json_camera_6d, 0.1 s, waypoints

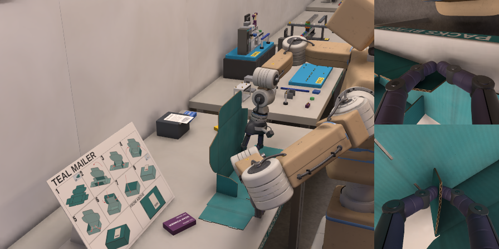R 237 117 1719, -16 92 37, -86 6 -50, 0, tips 0 -5 144, 0 8 146. L 242 265 1444, 23 54 81, -34 82 -46, 0, tips 0 8 144, 0 -7 146. Base. Camera 1662, -3 -92 -40
{"right": {"position": [0.237, 0.117, 1.719], "rotation": [0.482, 0.399, -0.780, -0.862, 0.055, -0.504], "gripper": 0.000, "thumb": [0.000, -0.005, 0.144], "index": [0.000, 0.008, 0.146]}, "left": {"position": [0.242, 0.265, 1.444], "rotation": [0.910, 0.167, -0.379, -0.341, 0.822, -0.456], "gripper": 0.000, "thumb": [0.000, 0.008, 0.144], "index": [0.000, -0.007, 0.146]}, "base": [0.000, 0.000, 0.000]}

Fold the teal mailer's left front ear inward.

{"right": {"position": [0.238, 0.125, 1.723], "rotation": [0.485, 0.396, -0.780, -0.862, 0.065, -0.503], "gripper": 0.000, "thumb": [0.000, 0.017, 0.131], "index": [0.000, -0.027, 0.123]}, "left": {"position": [0.205, 0.268, 1.463], "rotation": [0.914, 0.182, -0.364, -0.342, 0.827, -0.446], "gripper": 0.001, "thumb": [0.000, -0.010, 0.134], "index": [0.000, 0.020, 0.128]}, "base": [0.000, 0.000, 0.001]}
